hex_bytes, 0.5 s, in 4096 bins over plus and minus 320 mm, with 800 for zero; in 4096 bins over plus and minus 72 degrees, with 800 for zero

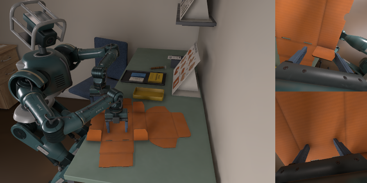R -106 711 837, 0 100 0, 100 0 5, 80. L -208 668 1007, 0 100 0, -100 0 -4, 91. Base. Camera 1506, 0 50 87, 100 0 0

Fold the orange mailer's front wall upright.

8008008008008008004527FF70A75E8008008002E2800800800
